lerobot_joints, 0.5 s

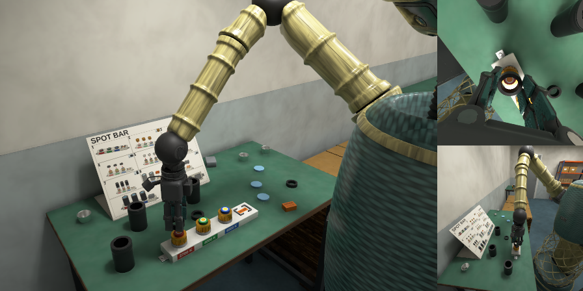R joints 132 8 40 115 -56 -42 47, 611 36 915, 1 0 -100, 42 -91 1, 43. Torso joints 618. Base. Camera 111 634 1496, 47 -78 -41, -86 -51 0
{"j1.pos": 131.8, "j2.pos": 8.1, "j3.pos": 39.7, "j4.pos": 115.2, "j5.pos": -56.0, "j6.pos": -42.0, "j7.pos": 47.4, "grip.pos": 38, "t1.pos": 617.7, "forward.pos": 0.0, "left.pos": 0.0, "turn_left.pos": 0.0}

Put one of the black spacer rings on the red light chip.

{"j1.pos": 130.4, "j2.pos": 7.1, "j3.pos": 38.6, "j4.pos": 115.7, "j5.pos": -58.0, "j6.pos": -39.9, "j7.pos": 49.1, "grip.pos": 33, "t1.pos": 617.8, "forward.pos": 0.0, "left.pos": 0.0, "turn_left.pos": 0.0}
